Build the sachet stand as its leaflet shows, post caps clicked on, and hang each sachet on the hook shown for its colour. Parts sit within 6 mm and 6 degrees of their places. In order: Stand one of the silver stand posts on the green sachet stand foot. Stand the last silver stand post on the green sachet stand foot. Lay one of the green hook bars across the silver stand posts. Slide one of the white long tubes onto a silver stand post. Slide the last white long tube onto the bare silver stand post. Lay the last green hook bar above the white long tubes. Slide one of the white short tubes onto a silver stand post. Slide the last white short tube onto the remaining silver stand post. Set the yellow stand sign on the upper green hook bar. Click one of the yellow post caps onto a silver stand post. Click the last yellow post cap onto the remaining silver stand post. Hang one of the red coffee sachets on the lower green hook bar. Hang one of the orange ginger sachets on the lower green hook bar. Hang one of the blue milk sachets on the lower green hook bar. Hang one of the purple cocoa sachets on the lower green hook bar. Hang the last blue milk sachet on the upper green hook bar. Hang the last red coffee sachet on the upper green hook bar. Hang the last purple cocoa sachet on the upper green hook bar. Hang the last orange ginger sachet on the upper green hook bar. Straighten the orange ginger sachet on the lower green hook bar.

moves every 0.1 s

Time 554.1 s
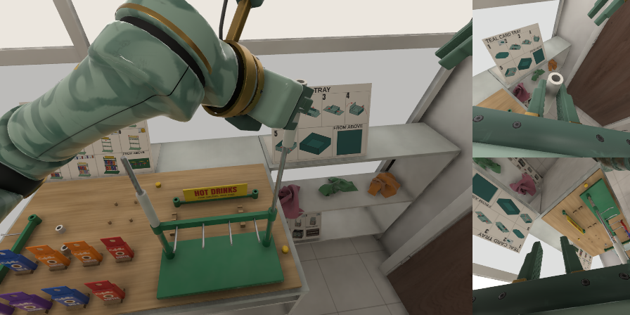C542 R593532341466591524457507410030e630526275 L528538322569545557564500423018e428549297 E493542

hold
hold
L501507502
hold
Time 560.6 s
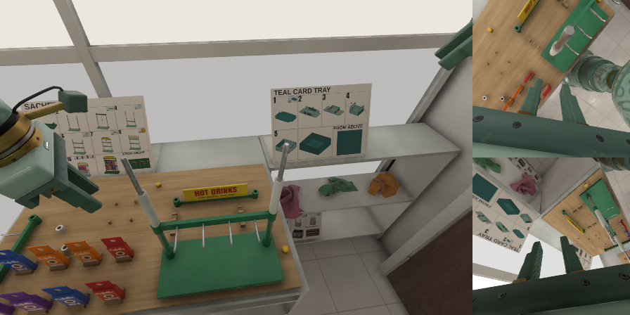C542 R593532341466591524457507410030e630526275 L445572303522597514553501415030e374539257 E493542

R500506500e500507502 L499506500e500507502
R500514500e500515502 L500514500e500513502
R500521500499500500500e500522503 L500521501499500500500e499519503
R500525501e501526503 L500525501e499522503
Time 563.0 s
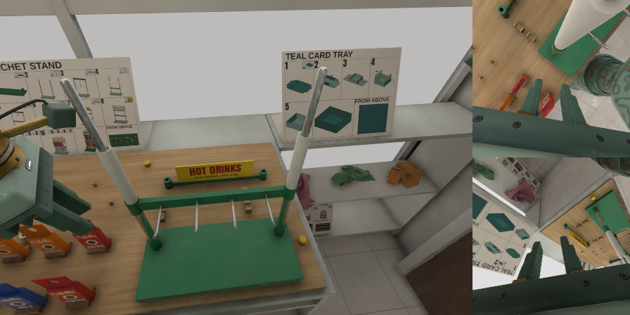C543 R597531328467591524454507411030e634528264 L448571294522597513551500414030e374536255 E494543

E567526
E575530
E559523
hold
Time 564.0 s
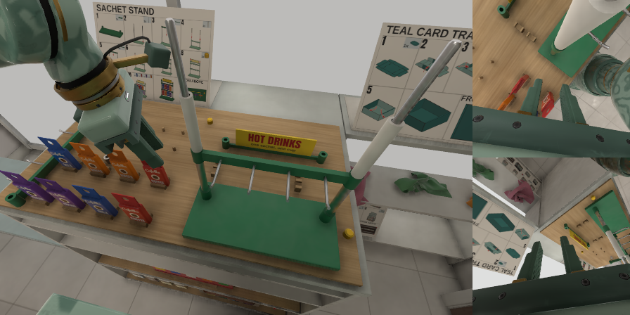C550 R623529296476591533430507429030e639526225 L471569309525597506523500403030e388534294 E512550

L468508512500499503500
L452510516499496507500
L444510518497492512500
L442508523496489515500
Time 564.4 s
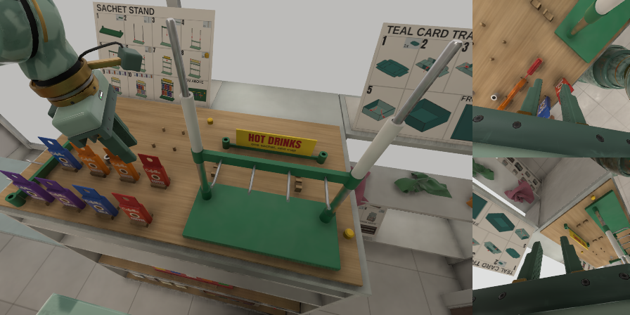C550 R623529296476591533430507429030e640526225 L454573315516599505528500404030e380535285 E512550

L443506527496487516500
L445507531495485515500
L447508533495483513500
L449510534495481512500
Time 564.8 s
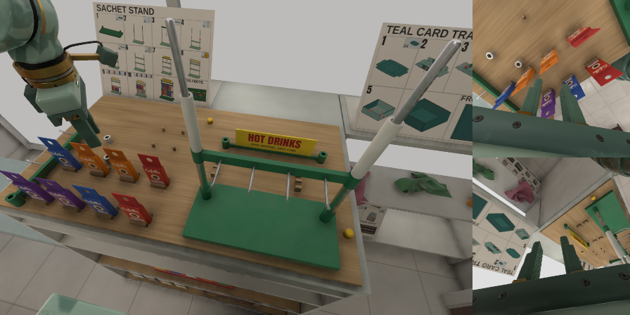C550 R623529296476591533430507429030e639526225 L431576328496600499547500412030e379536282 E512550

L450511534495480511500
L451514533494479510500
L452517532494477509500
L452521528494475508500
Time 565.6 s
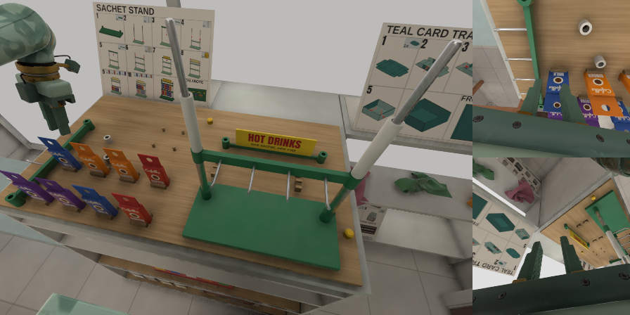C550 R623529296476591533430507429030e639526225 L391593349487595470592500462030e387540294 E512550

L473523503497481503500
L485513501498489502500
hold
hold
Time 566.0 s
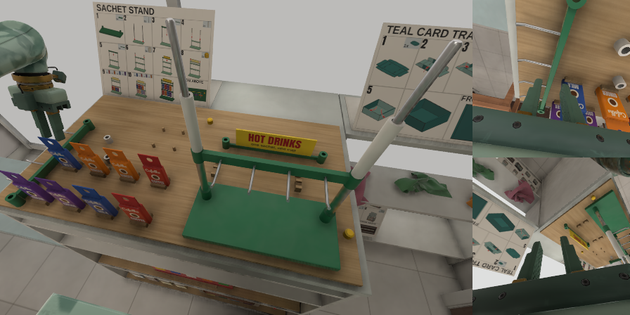C550 R623529296476591533430507429030e640526225 L384600350491593465598501479030e391543297 E512550

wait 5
L500500500
hold
hold
hold
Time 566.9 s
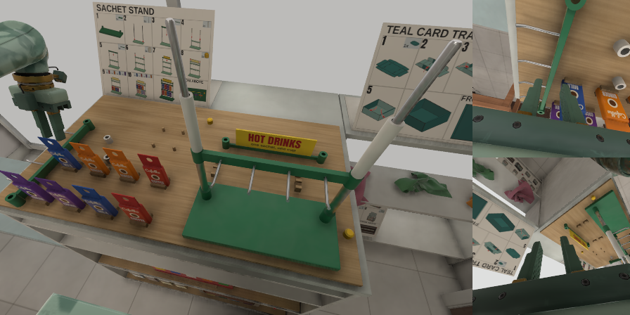C550 R623529296476591533430507429030e639526225 L384600351491593465598502479030e391543297 E512550

L499511494
L497523489500499500500
L496527488
L497523490
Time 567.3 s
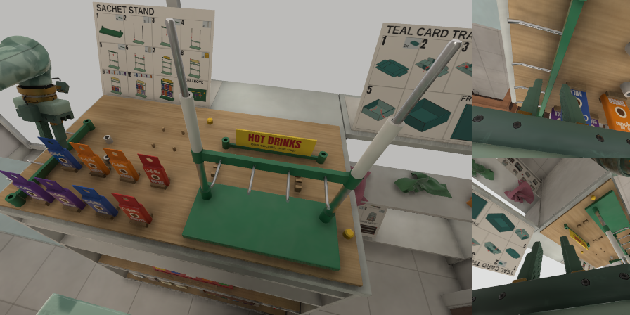C550 R623529296476591533430507429030e640526225 L383607347491593465598502480030e389546295 E512550

L498517492
L498512495500500500470
L499506497
hold
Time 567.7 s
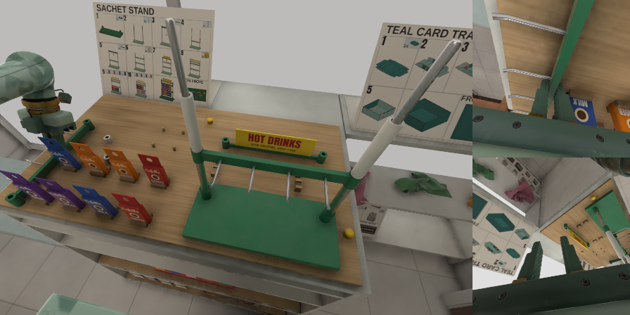C550 R623529296476591533430507429030e639526225 L382613345491593465598502480010e388548293 E512550

hold
L500498500
L500488500
L500476500501502500500
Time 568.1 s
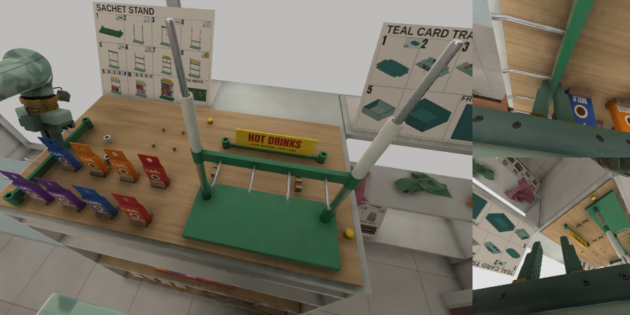C550 R623529296476591533430507429030e640526225 L383610345491593465598502480009e388547293 E512550

L502467500500510500500
L504464502499520500500
L507468504498530500500
L510474505498536501500
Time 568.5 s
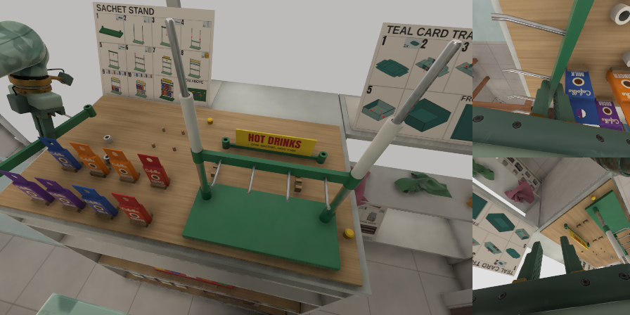C550 R623529296476591533430507429030e639526225 L384596346480593469586502449009e385542291 E512550

L512480505499539501500
L513482506499540501500
L515484505499540501500
L517484505499539501500
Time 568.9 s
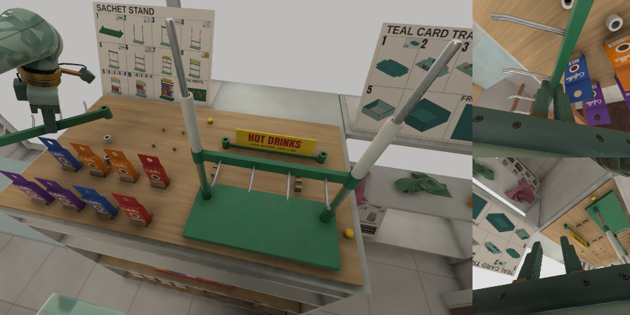C550 R623529296476591533430507429030e639526225 L390589349464592485544503410009e384541289 E512550

L519485505499539501500
L520485505499539501500
L522485504500539501500
L524484504500540501500
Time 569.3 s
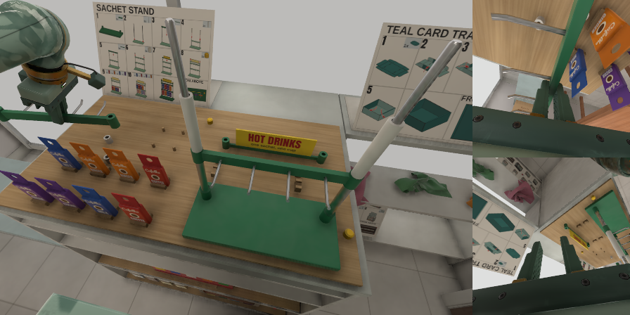C550 R623529296476591533430507429030e639526225 L399583351460591508488503401009e382542287 E512550

L527484503500540501500
L529484502500539501500
L532483500500539501500
L534482499500540501500
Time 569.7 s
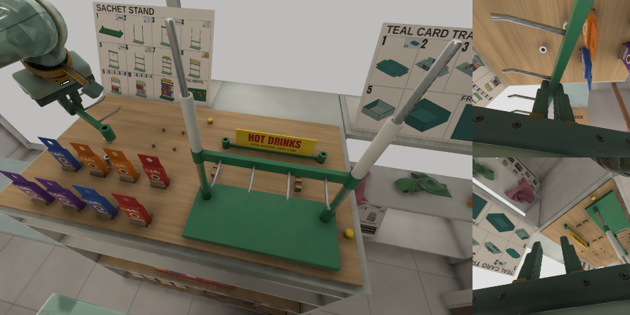C550 R623529296476591533430507429030e639526225 L411576352469591529436502424009e380542284 E512550

L537481498501540501500
L538481497501538500500
L534483496500532500500
L527487496500524500500
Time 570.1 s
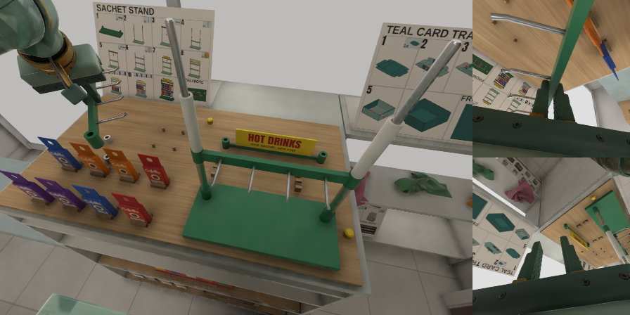C550 R623529296476591533430507429030e639526225 L426569350486590541406502465009e380542284 E512550

L515493497500513500500
hold
hold
L500499500
R500499499 L500498500
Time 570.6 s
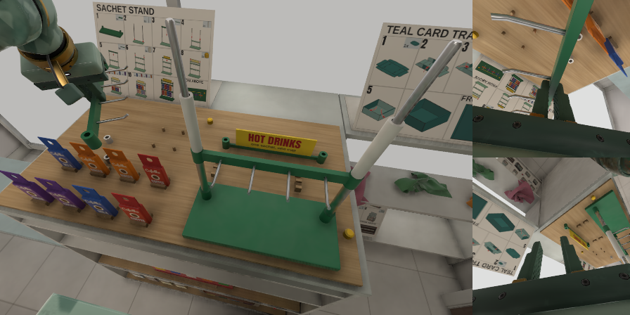C550 R623529296476591533430507429030e640526225 L428568350489590542404502472009e380542284 E512550

R500495498e500497499 L500494499501500500500e499494498
R500489498501500500500e499490498 L500488499e499489497
R499481498e498482498 L500481498e501483498
R499475498e498477499 L500476498e502481499
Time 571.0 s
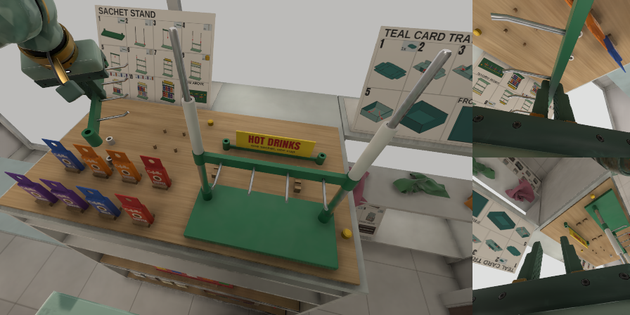C550 R623528297476591534430507429030e639525226 L429567351489590543404502472009e380541285 E512550

R500471499e497473501 L500470499e503478499
R500473499e497473500 L500472500e502477499
R500478499e498477499 L500477500e502480498
R500480500e498478498 L500479500e501481498
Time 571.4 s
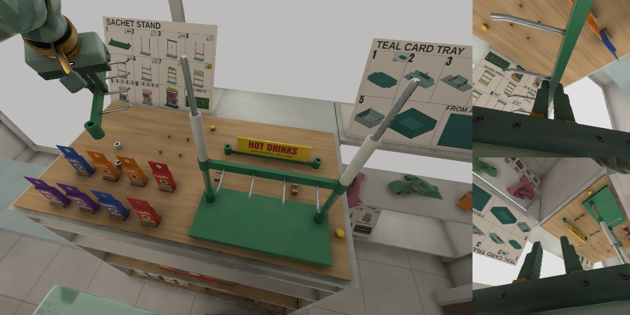C550 R624527300476591534430507429030e639524229 L429566354489590543404502472009e382541288 E512550

R500480500e498478498 L500480499e501481497
R500479500e498477498 L500478499e501479497
R500477499e498475498 L500476499e501478498
R500478500e498477499 L500478500e501479498
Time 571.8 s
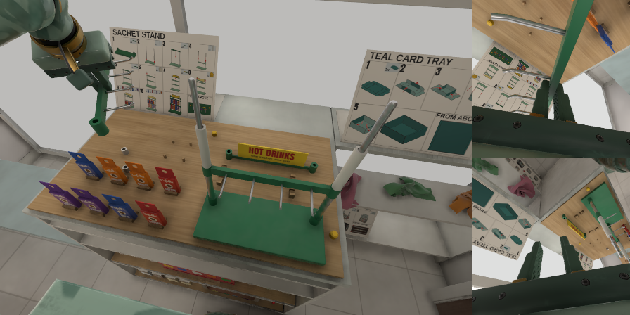C550 R625527303475591534430507429030e639524231 L430566357489590543404502472009e383542290 E512550

R500478500e498477499 L500478500e501479498
R500479500e498477499 L500478500e501479498
R500480500e498478499 L500480500e501480498
R500483500e499480498 L500483500e501482498
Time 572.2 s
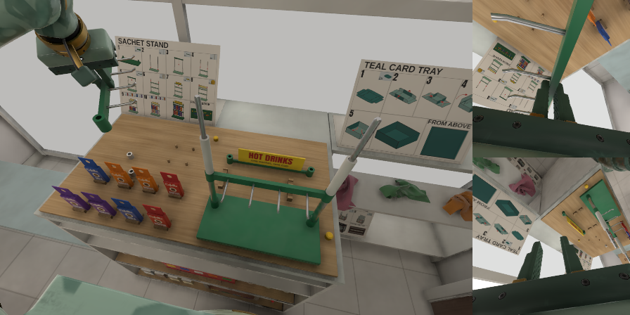C550 R625527306476591534430507429030e638523233 L431567360489590543404502472009e385542292 E512550

R500489500e500484497 L500488500e501485498
R500496500e500491499
hold
hold
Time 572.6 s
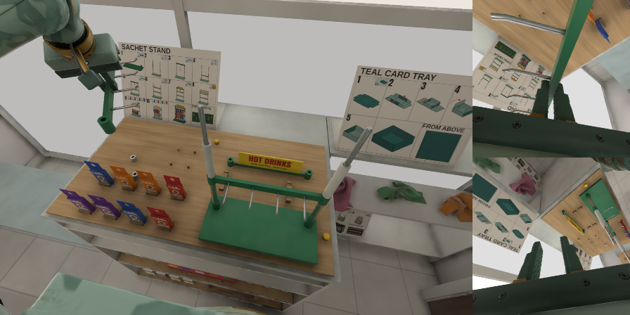C550 R625529307476591533430507429030e639524233 L431569361489590543404502472009e385543293 E512550

R500498500500500500500 L500498500
hold
L503497498500501500500
L516494493501503500500
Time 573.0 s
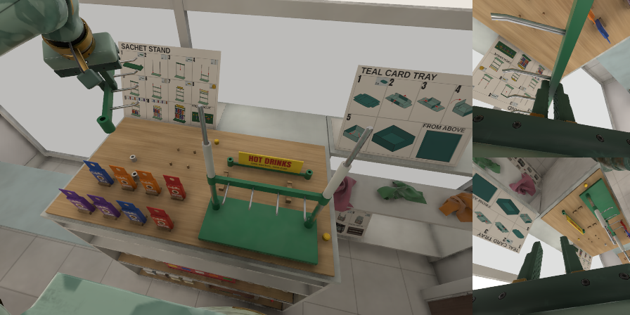C550 R625529307476591533430507429030e639523233 L431568361490590543404502472009e385543293 E512550

L531489489503508501500
L545482486506519501500
L553477486508530501500
L556475485508536500500
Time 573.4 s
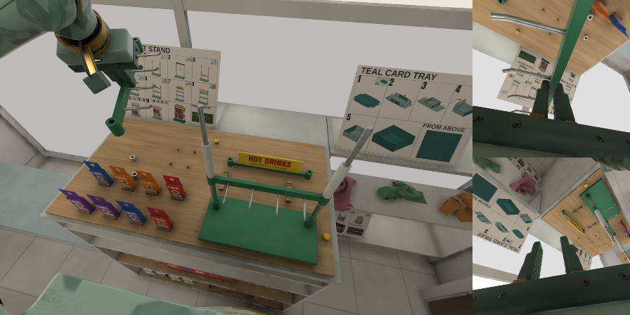C550 R625529307476591533430507429030e638523233 L448562356500586551400502497009e388543297 E512550

L556475484507539499500
L556476481505539499500
L557478478503538499500
L557480475500537499500
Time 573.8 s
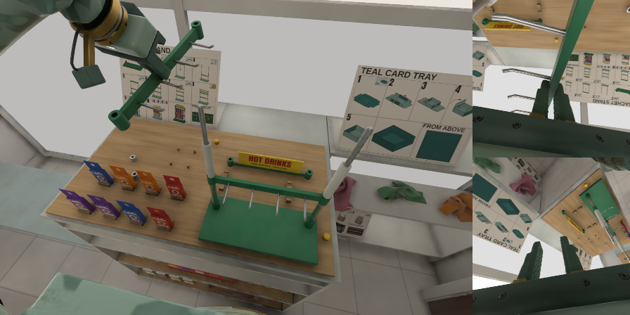C550 R625529307476591533430507429030e639523233 L471553348528582549413500550009e395544303 E512550

L557483473498537500500
L556486471498536502500
L555488469498536504500
L553491466497536505500
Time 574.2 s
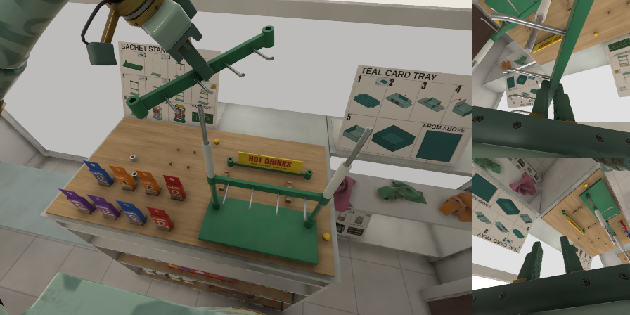C550 R625529307476591533430507429030e639523233 L494547336546585527450500586009e410542313 E512550

L551494465497537506500
L549499464498537508500
L545501466499536509500e555494513
L536503471500530508500
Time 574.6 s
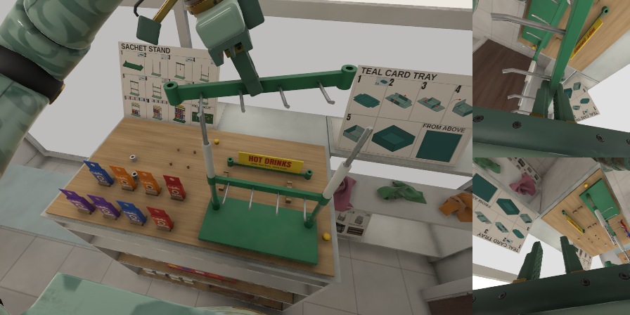C550 R625529307476591533430507429030e639523233 L514546322542591499501500600009e432538320 E512550

L525503479500522506500
L511502488501512503500
L503499496
hold
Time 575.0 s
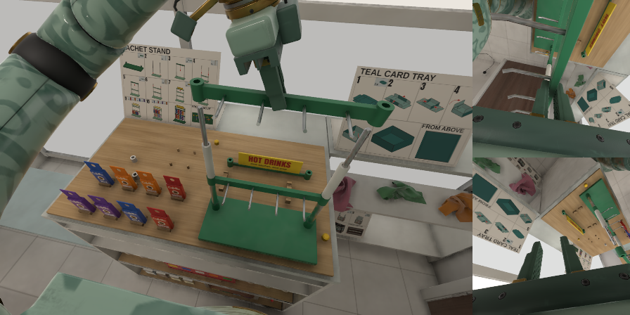C550 R626530307476591533430507429030e639524233 L521548316536593492522500598009e441538321 E512550

hold
L499505500499499500500
L499511500
L498512500499500499500
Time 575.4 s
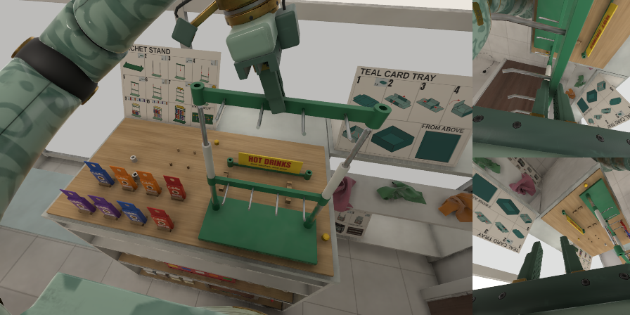C550 R625530307476591533430507429030e638524233 L521550317536593492521501598009e441540321 E512550

L499508500
L499506500
L500506499
hold
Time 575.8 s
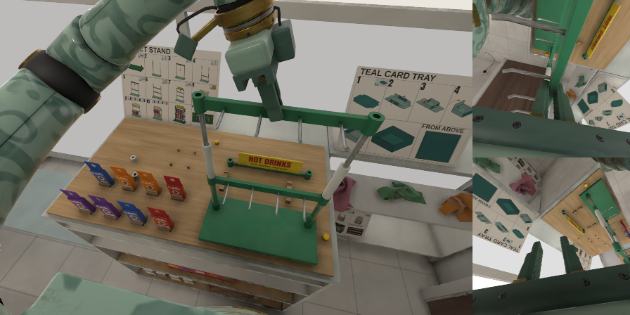C550 R626530307476591533430507429030e639524233 L521554317537592491521501598009e440543321 E512550

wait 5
L499499499
hold
hold
hold
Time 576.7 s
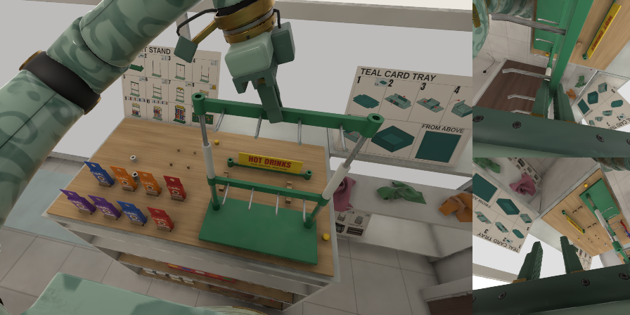C550 R626530307476591533430507429030e639524233 L521554317537592491521501598009e440543321 E512550

L500508500
L500519500
L499530499
L499536499
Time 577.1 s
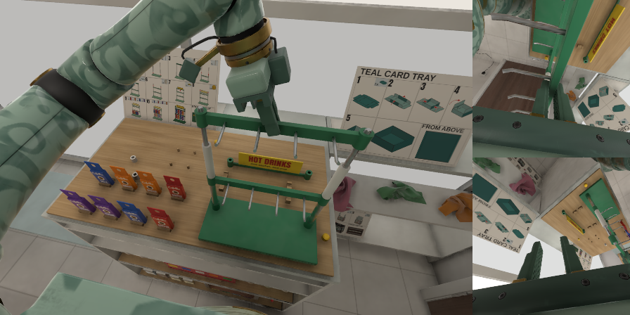C550 R626530307476591533430507429030e639524233 L521564317537593491521501598009e439550320 E512550

L499534499
L500528500
L500519500
L500513499500500501515
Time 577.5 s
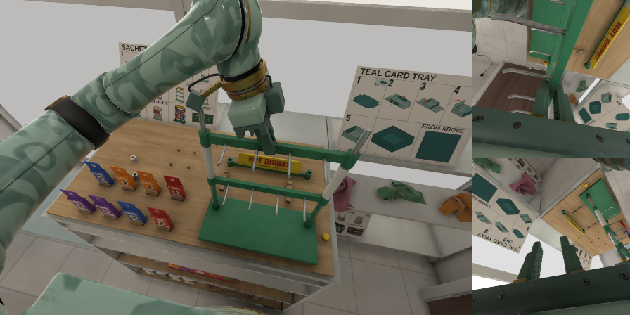C550 R626530307476591533430507429030e639524233 L521574317537593491521501598010e438560318 E512550

hold
hold
L499500500
hold
hold
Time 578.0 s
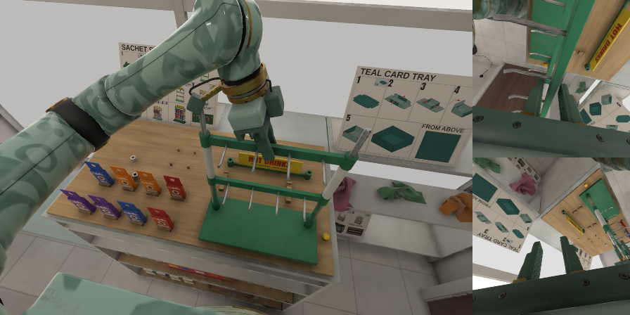C550 R626530307476591533430507429030e639524233 L521576317536593491521501598024e438561317 E512550

hold
L495487500
L490474503500499499506
L485469509500497498500e488481504
